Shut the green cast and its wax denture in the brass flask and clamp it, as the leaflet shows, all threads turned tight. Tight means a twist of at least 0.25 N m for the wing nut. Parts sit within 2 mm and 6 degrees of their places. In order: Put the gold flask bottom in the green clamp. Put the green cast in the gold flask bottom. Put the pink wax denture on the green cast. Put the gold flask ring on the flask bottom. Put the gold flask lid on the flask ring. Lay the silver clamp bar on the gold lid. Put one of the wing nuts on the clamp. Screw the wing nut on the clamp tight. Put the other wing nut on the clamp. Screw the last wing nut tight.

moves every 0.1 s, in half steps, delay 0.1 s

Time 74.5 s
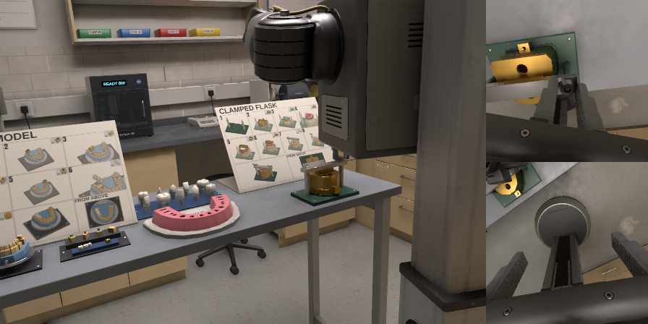C514 R601514489500600500599500517110e660431511 L570570521500600500599500517017e516476511

hold
hold
L500502500500510500500
L500502500500544500500
L500502500500582500500
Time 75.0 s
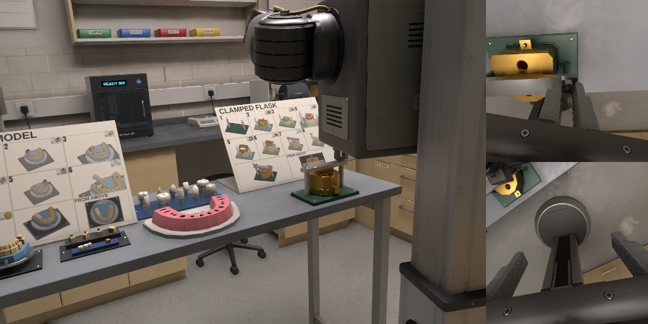C514 R602514489500600500599500517110e660431511 L570570521499600500599501517015e516476511

L500502500500606500500e509476496
L500502500498610501500
L500502500498610501500
L500502500497610500500
L500500500499608498500e512474493
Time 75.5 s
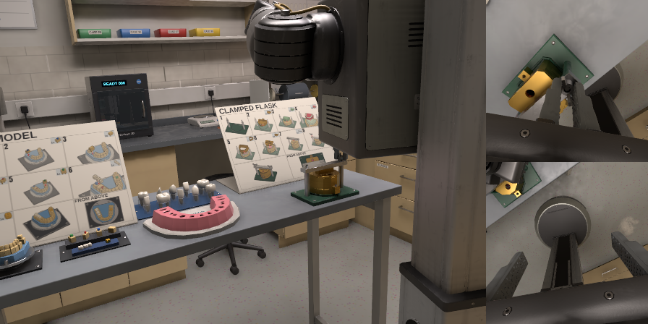C514 R602514489500600500599500517110e660431511 L570570521499600500581501442015e518471510

L500500500499610498500
L500500500500610500500
L500500500500604500500
L500500500500570500500
hold
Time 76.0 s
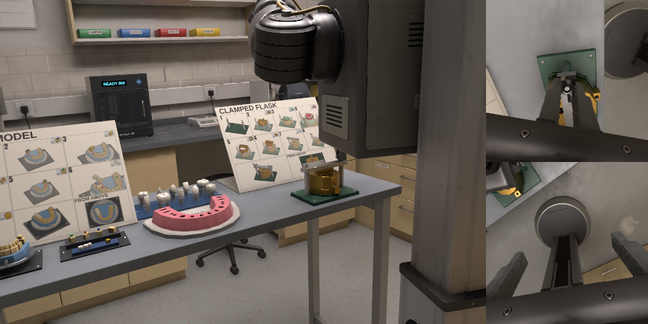C514 R602514489500600500599500517110e660431511 L570571521499600500505500400015e521465509

L500500500500510500500
hold
hold
L500500500500504500517
L500498500
hold
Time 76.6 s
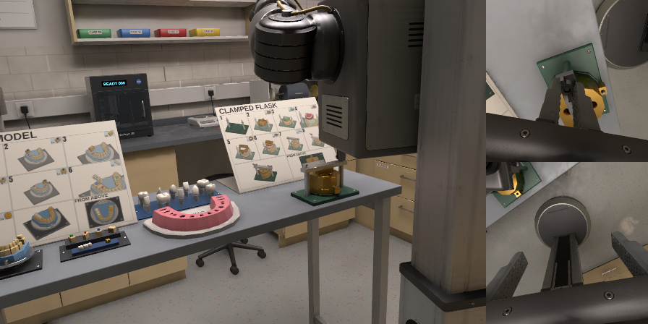C514 R602514489500600500599500517110e660431511 L570571521500600500492500400015e521465508

hold
hold
hold
hold
L499474498
R503500500 L490450500500496500500
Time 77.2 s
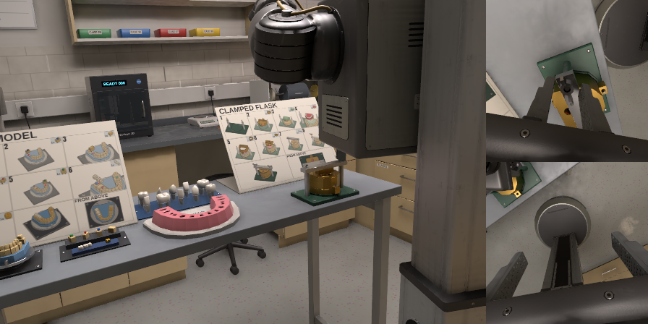C514 R602514489500600500599500517110e660431511 L570570521500600500490500400032e522465508

R504500499 L452452503500484500500
R506500498 L410472502500472500497
R503500500 L380490502500464500500e395486483
R502498503 L374498504500460500500
R504498502 L376500505501460502500
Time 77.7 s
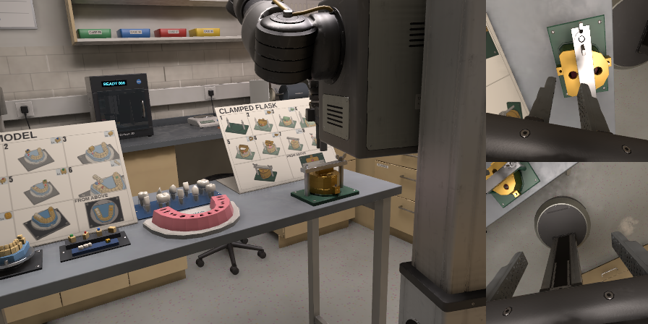C514 R603514489500600500599500517110e662431511 L553562522500600500510500400029e507458505

R508500501 L380500502501460502500
R510500500 L380498502501462502500
R508500501 L377500502501460502500e402500458
R506500501 L375502503501460502500e401512454
R506500501 L377506502500462500500e400526452
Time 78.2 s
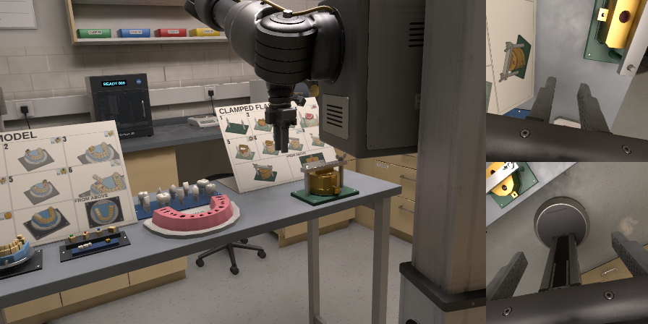C514 R605514490500600500599500517110e664431510 L523562523499600501543502410029e481458497

R508500501 L377510502500462500500
R508500501 L376510505501460502500e413532447
R510500500 L378514503501460502500e421540447
R510500500 L380516502501462502500
R510498503 L378518503501462502500
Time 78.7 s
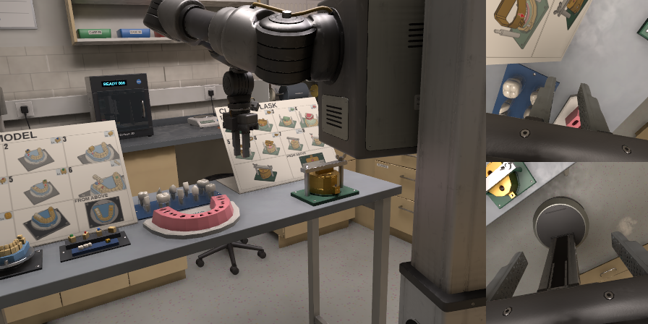C514 R607514490500600500599500517110e666432510 L489565524499600501572502431029e454468482

R508500501 L380520502501462502500
R508500501 L381524504501462502500e455538459
R508500501 L381526504501462502500e459542461
R508500501e510490487 L380528502500462503500
R507500502e514476475 L380530502501462502500
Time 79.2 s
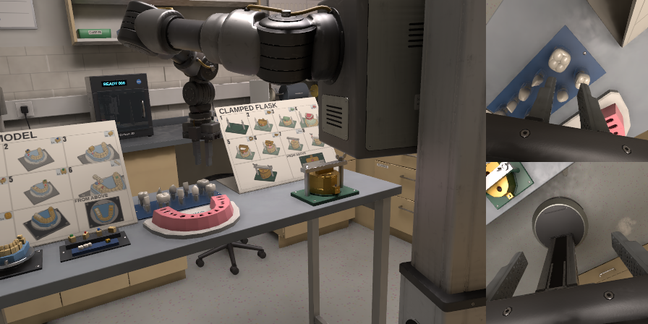C514 R609514491500600500599500517110e668432510 L462571525498600501589503455029e445474473

R508500501e513464463 L382530503502462503500
R507500500e512460459 L381532504502462503500e486538488
R507498500e511462457 L382532503501462502500e492546499
R506498501e509468461 L382534503501462502500
R507500502e506468461 L382532506501462502500
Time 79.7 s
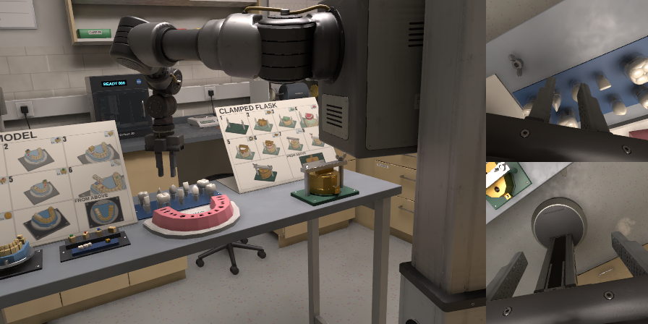C514 R610514491500600500599500517110e671423500 L430579525497600500599503490029e440485470

R507500502e502468459 L390532507501466504500e519550533
Re500472463 L421532504501474504500e522552533
R506498501e500480470 L452536503501484502500
Re500488483 L480522503501494502500
L492510503
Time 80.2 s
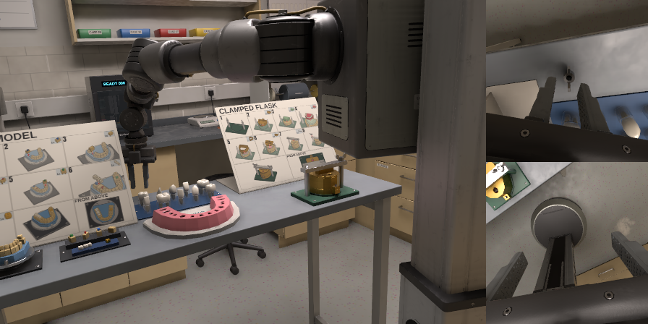C514 R611514491500600500599500517110e672417492 L412587526496600499599504509029e445496476

hold
hold
hold
hold
L504502499500508500500
L509506498500518500500
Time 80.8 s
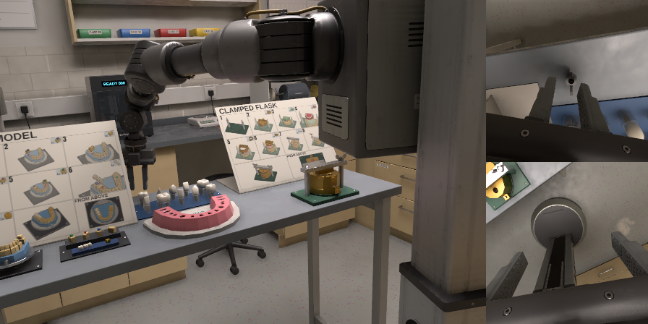C514 R611514491500600500599500517110e671417492 L412587526495600500599505509029e445496477

L509518498500520500500
L506528498500516500500
L504534499
L502532499500504500471
L500522500
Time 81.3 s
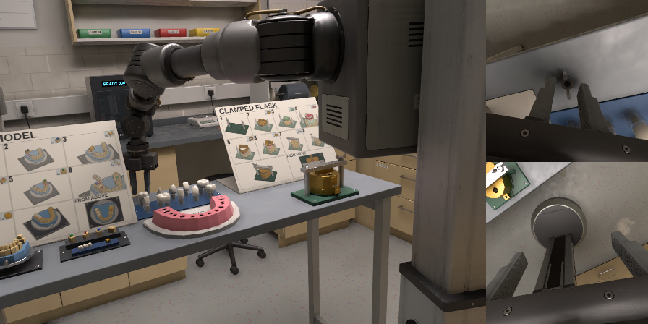C514 R612514491500600500599500517110e671417492 L414592526495600500600505497029e445498476

L500510500
hold
hold
L500502500
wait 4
L503476500
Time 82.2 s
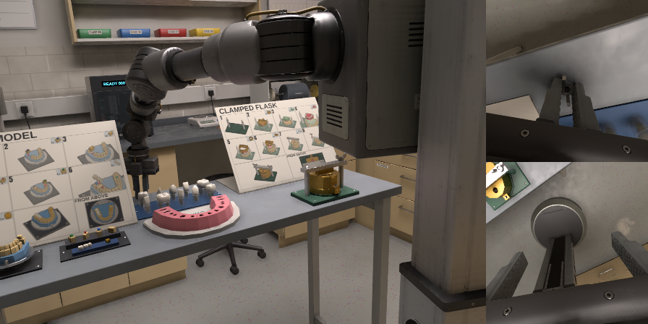C514 R612514491500600500599500517110e671417492 L414595526495600500600505496015e445500477

L509450498
L529422496500506497500
L557414490500510497500
L586428486499516498500
L608454484499520498500
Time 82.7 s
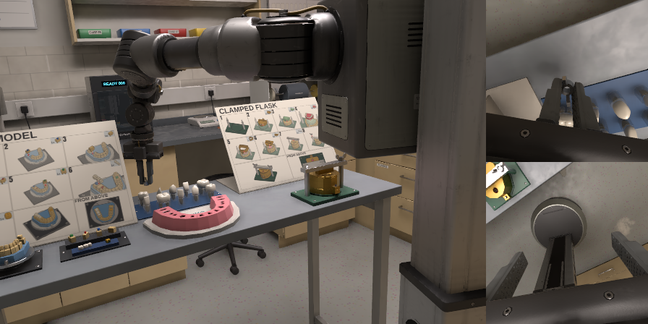C514 R611514491500600500599500517110e671417492 L421580525496600501600504492015e441490471

L617476483499522498500
L620484483499522498500
L621486482498522497500e502480499
L624486483498524497500
R502500499 L626484481498524497500
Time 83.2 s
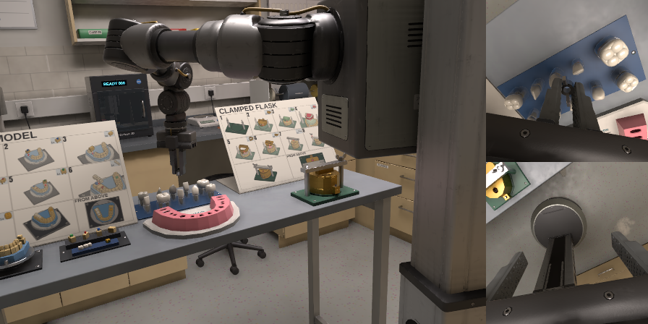C514 R611514491500600500599500517110e672417492 L452574520496600501596504471015e438483466

L624486480499522498500
L623486481499522498500e527476537
L624488483498524497500e539466549
L622486484498524497500
L623486481498522497500
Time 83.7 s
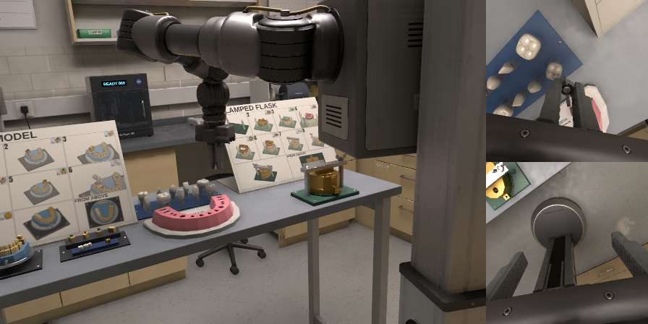C514 R611514491500600500599500517110e671417492 L482570516498600501588503453015e445477475

L623486481499522498500
L621486482499522498500
L621486482499524498500e575482567
R500500500 L621486482499524498500
L621486482499522498500
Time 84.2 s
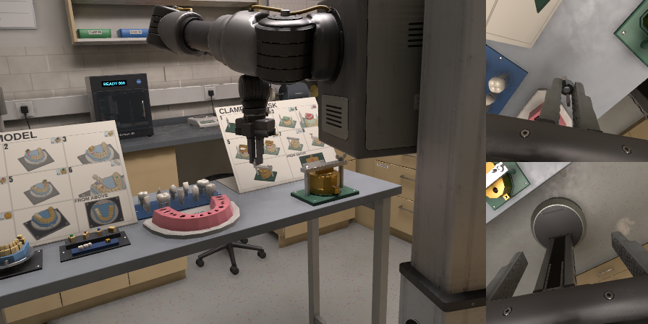C514 R611514491500600500599500517110e671417492 L512567511499600501578502437015e461473490

L621486482499522498500
L621484482499522498500
L611488482499522498500e599486549
L585500487499516498500e579496536
L554514492499510498500e550508523
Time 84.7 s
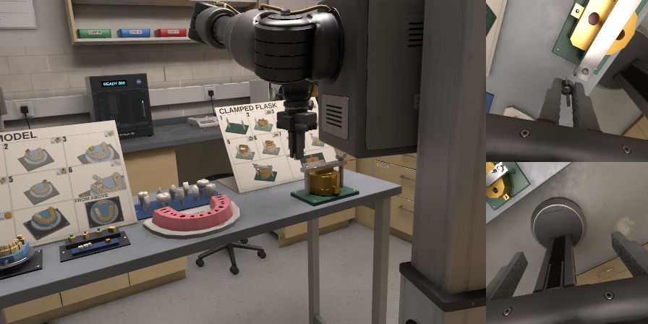C514 R612514491500600500599500517110e671417492 L537564507499600501566501425015e481471502

L525514497
L506508498
hold
hold
hold
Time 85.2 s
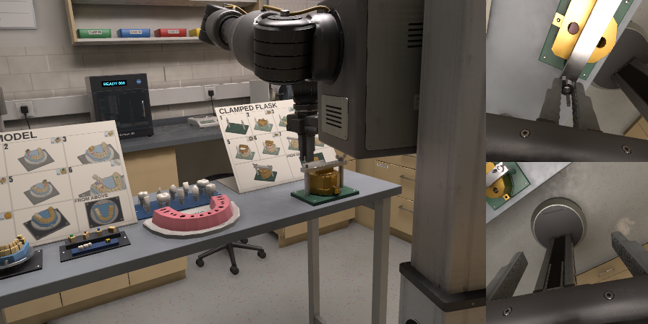C514 R611514491500600500599500517110e672417492 L542566506500600500564500423015e487472505

L500504500
L499510498
L499514498
L499514498500508500500
L500510500500548500500
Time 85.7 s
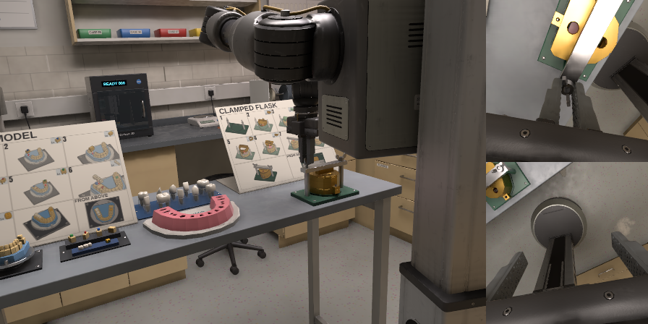C514 R611514491500600500599500517110e672417492 L542568506500600500564500423015e487474505

L500504500502590499500
L500502500502616499500
L500502500503624498500e498494497
L500502500503624498500
L500502500502616496500
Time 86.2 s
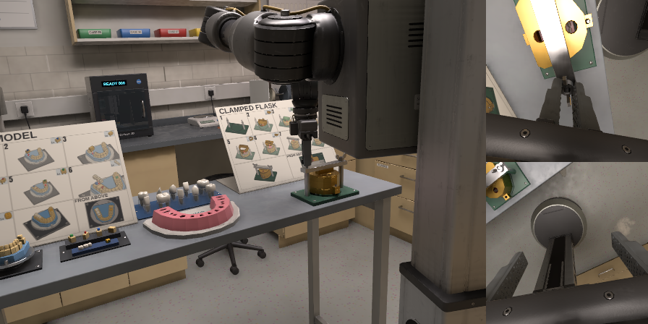C514 R612514491500600500599500517110e671417492 L542569506501600501478501402015e486473505

L500502500502578499500
hold
L500502500500508500500
hold
hold
hold
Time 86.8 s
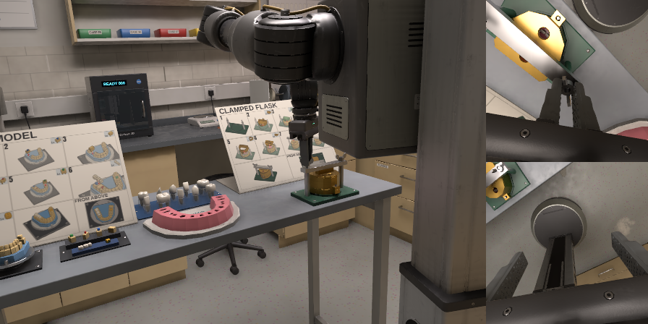C514 R611514491500600500599500517110e671417492 L542569506502600501447502415015e486473504

L500502500500500500531
L500500500
L500500500500500503500
L500500503499500506500
L492500516499494506500
L484500529500490503500
L482500533500486500500
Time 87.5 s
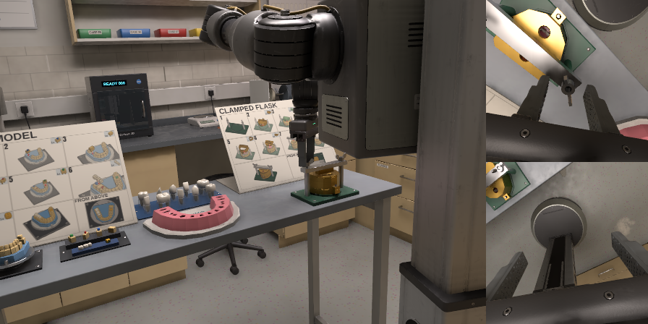C514 R612514491500600500599500517110e671417492 L541569508499600500449500414046e487473505

L487500530500488500500
L498500534500486500500
L511500539500486500500
L519500533502486499500
L526500521502488499500
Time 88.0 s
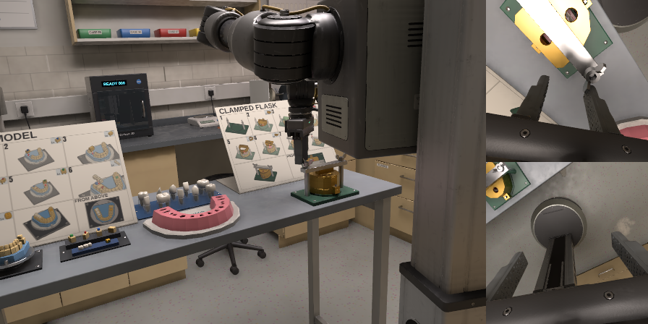C514 R611514491500600500599500517110e671417492 L540569515499600500458499409046e487474505

L540500500500488500500e537498513
L554500485500486500500e551494515
L548500477500486500500e541498512
L530500473502486499500
L505500466500486500500
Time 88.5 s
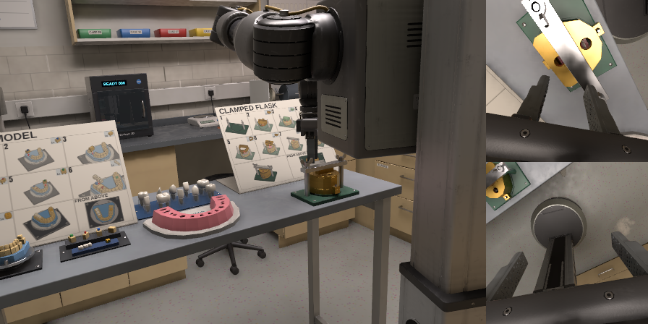C514 R612514491500600500599500517110e672417492 L550569515499600500469500405046e496474508

L489500461500486500500
L479500466500488500500
L473500477500488500500
L455500493500486500500
L439500505500486500500
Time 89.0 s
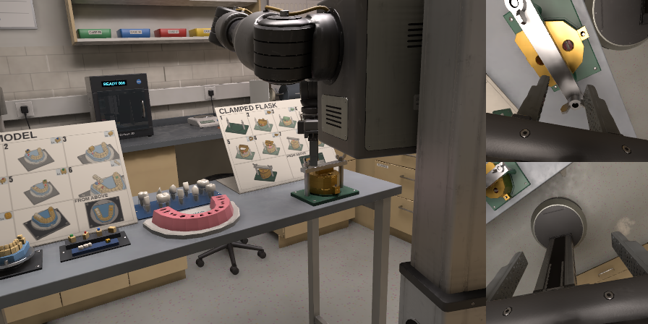C514 R612514491500600500599500517110e672417492 L546569508500600501480501402046e490474506

L442500513498486501500
L457500519498486501500
L481500532500488500500
L497500542500488500500
L509500538501486502500
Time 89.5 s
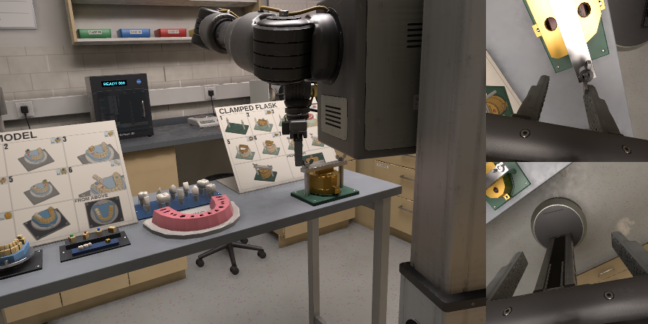C514 R611514491500600500599500517110e671417492 L537569513500600500491500400046e483475503

L517500527501486502500
L536500515500486500500
L554500505500488500500
L552500496502488499500
L539500486502486499500
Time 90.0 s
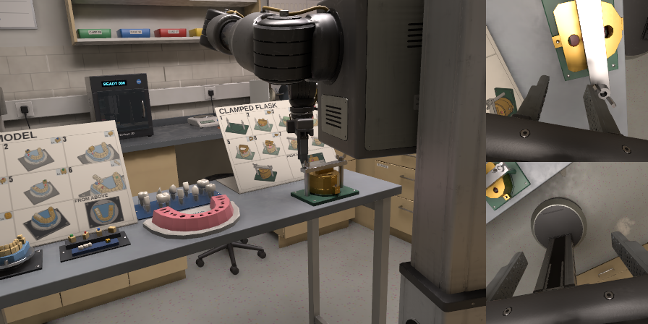C514 R611514491500600500599500517110e671417492 L542569517499600500502500400046e489475506

L519500471500486500500
L505500459500486500500
L493500460500486500500
L482500469500486500500e481496494
L459500478500488500500e459496485
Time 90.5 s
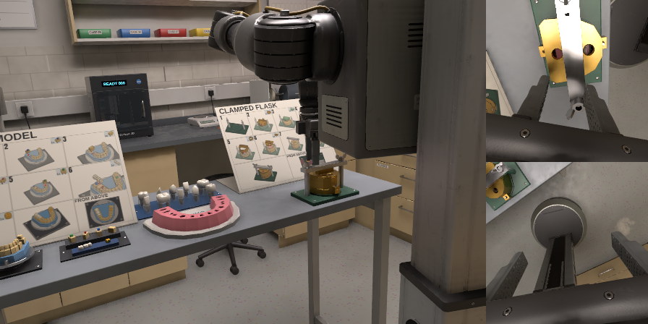C514 R611514491500600500599500517110e672417492 L547569510500600500515500401046e491476507

L441500484500488500500e443492477
L442500493500486500500e446498478
L456500505498486501500
L472500523498488501500
L483498538498488501500
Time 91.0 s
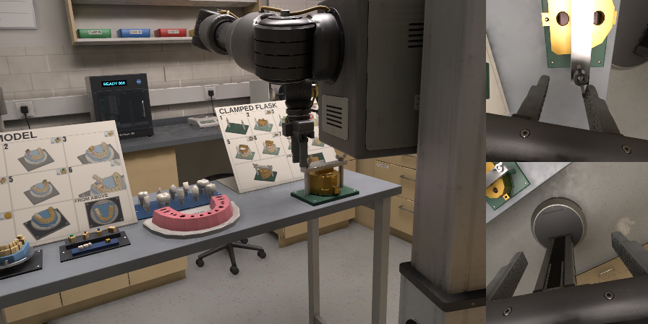C514 R611514491500600500599500517110e672417492 L535570509500600500526500403046e481476503

L493498538500486500500
L505500531500486500500
L527500527500486500500
L549500526502488499500
L551500515503486500500
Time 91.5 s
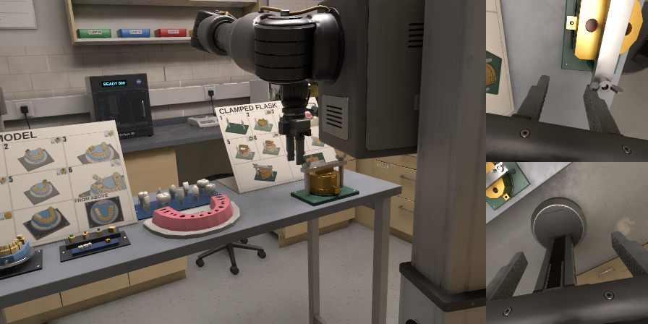C514 R611514491500600500599500517110e671417492 L537570516500600499537499407046e485476505

L540500500501486502500
L526500478500486500500e525488507
L518500464502488499500e521472502
L506500461502488499500
L494500465500486500500
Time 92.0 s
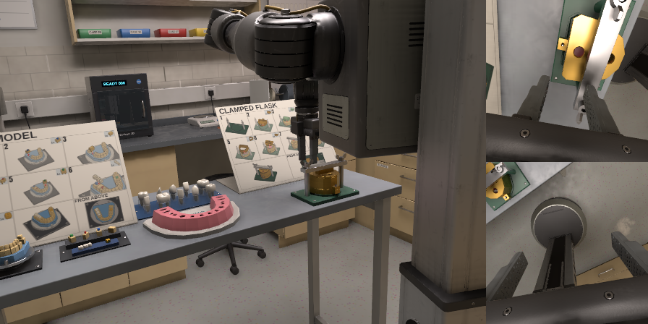C514 R612514491500600500599500517110e671417492 L544570515500600501546501411045e490474506

L472498466498486501500
L451500464498486501500
L447500472499488498500
L456500488499488498500
L467500512500488500500
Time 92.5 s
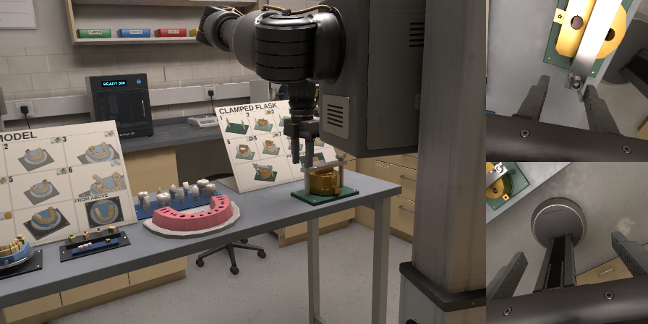C514 R612514491500600500599500517110e672417492 L538570506500600500556500417046e483474503

L471500529498486501500
L479500533498486501500
L494500532500486500500
L516500535501486502500
L537500540503486500500
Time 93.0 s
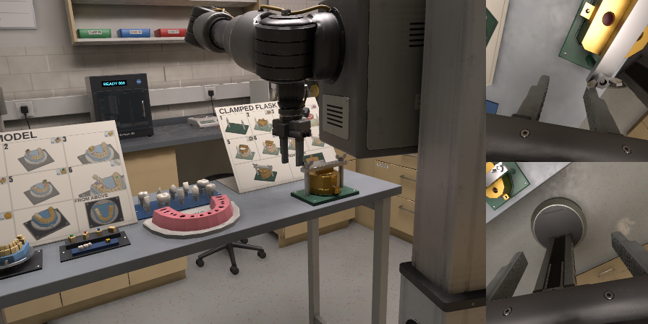C514 R612514491500600500599500517110e671417492 L532570511500600499565500424046e478474501

L543500531500488500500
L538500514500486500500
L532500489500486500500e527496510
L530500473502486499500
L519500466502488499500
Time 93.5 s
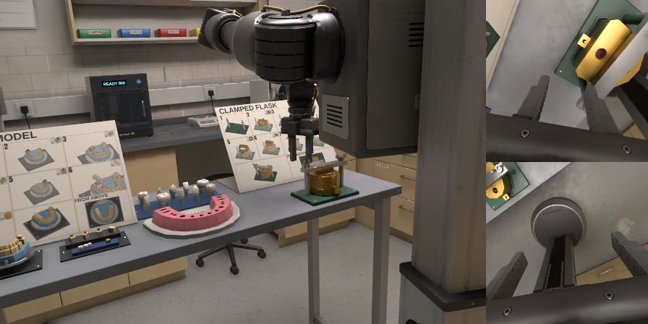C514 R612514491500600500599500517110e671417492 L541570516499600500574500433045e488474505

L511500467500488500500
L495500469500486500500
L485500469500488500500
L483500478499492498500
hold
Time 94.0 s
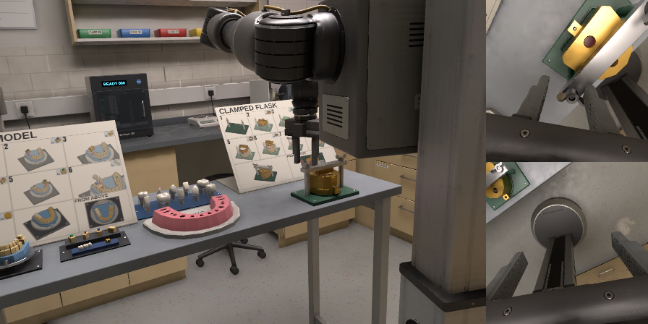C514 R612514491500600500599500517110e671417492 L541570509500600501580501440046e487475505

hold
hold
hold
L490500487500496503500
L482502476500490503500
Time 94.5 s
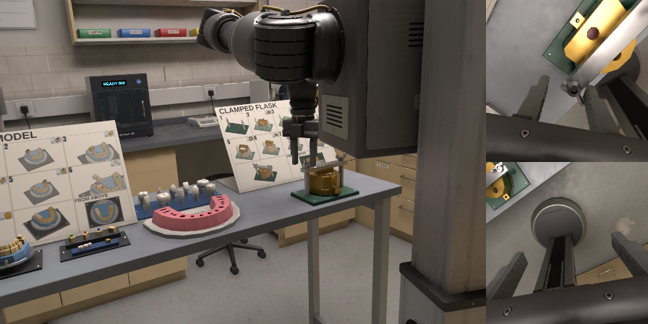C514 R612514491500600500599500517110e671417492 L540570507500600500581500442046e485475504

L475502473498488501500
L474500485500488500500
L466500501500488500500
L461500514500488500500
L468500521500488500500
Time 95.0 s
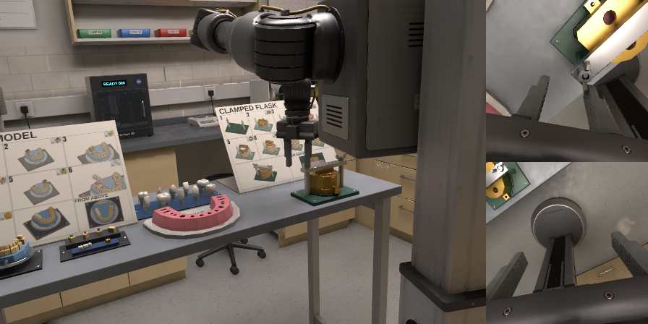C514 R612514491500600500599500517110e671417492 L535570504499600500586501449046e480475502

L482500526500488500500
L503500540500488500500
L519500553500488500500
L528500544501488502500
L531500525503486500500
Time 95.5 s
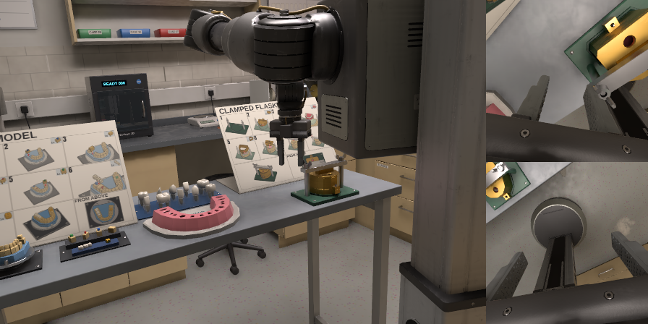C514 R611514491500600500599500517110e671417492 L532570513499600499591500459046e480476502

L534500499502486499500
L538500487502488499500e532498513
L533500478500488500500e528494511
L521498474500488500500
L509500468500488500500
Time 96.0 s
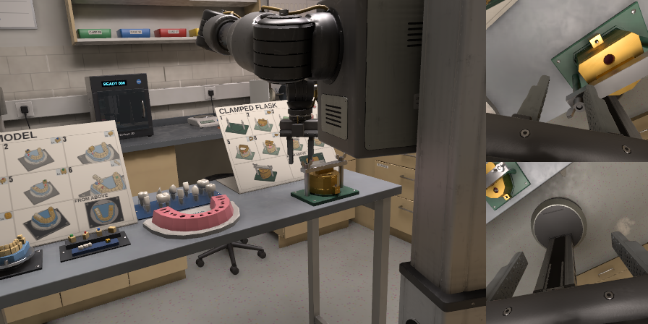C514 R611514491500600500599500517110e671417492 L539570512499600500595501468046e486476505

L498500467500482500488
L503500470500444500500
L511500482500410500460
L511500492500426500466
L504502499500464500500
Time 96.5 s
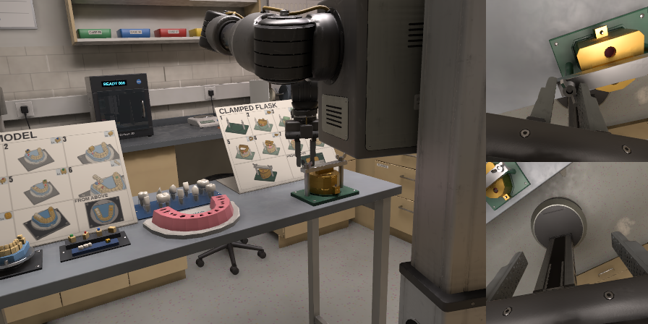C514 R611514491500600500599500517110e672417492 L542570506499600500599501512016e488477506

hold
hold
hold
L500502500500508500500
L500502500499542498500
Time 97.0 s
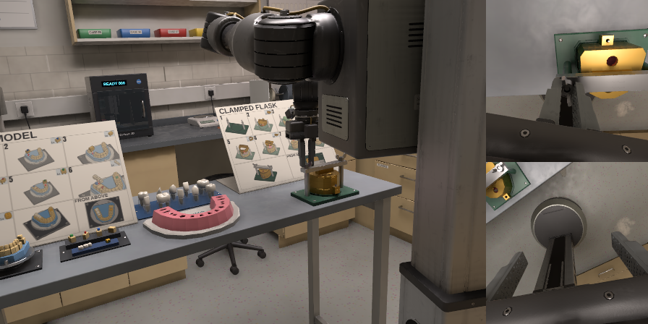C514 R611514491500600500599500517110e671417492 L542570506499600500598501520015e487477506

L500502500499580498500e502492499
L500502500499606498500
L500502500500610500500
L500502500498612501500
L500502500497610500500
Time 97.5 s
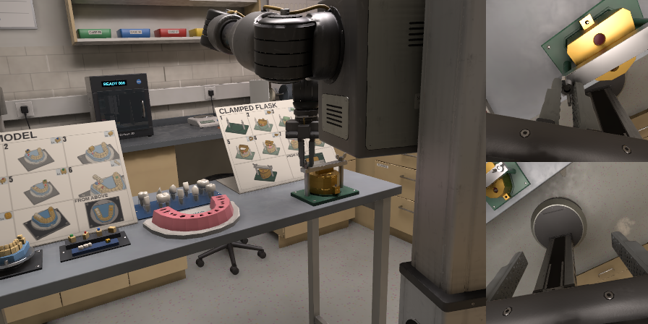C514 R612514491500600500599500517110e671417492 L542570506499600500591501459015e488476506

L500502500497610500500e504492499
L500502500499612498500
L500502500499612498500
L500502500499604498500
L500502500500570500500
